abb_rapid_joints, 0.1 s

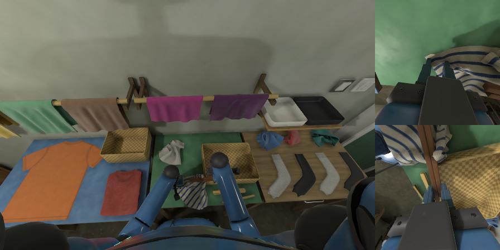R joints -13 -11 115 -6 -106 -77, 359 -175 889, 0 -11 -99, 100 -4 0, 21. L joints -30 -6 94 2 -87 30, 353 48 794, 0 -5 -100, 0 -100 5, 31. Torso joints 765. Base. Head -3 52. Camera 105 -4 1685, 62 -3 -78, -5 -100 0
T_ROB_R: MoveAbsJ [-13.0,-10.6,115.5,-6.2,-106.2,-76.7], vmax, fine, tool0;
T_ROB_R: g_MoveTo 20.9;
T_ROB_L: MoveAbsJ [-29.9,-6.1,94.3,2.4,-86.6,29.7], vmax, fine, tool0;
T_ROB_L: g_MoveTo 31.1;
Set_torso [764.9];
Set_base [0.0,0.0,0.0];
Set_head [-3.0,51.6];

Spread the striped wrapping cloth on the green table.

T_ROB_R: MoveAbsJ [-13.0,-10.5,115.4,-6.2,-106.2,-76.7], vmax, fine, tool0;
T_ROB_R: g_MoveTo 15.1;
T_ROB_L: MoveAbsJ [-29.9,-6.0,93.8,2.4,-86.3,29.7], vmax, fine, tool0;
T_ROB_L: g_MoveTo 27.1;
Set_base [-0.1,0.0,0.0];
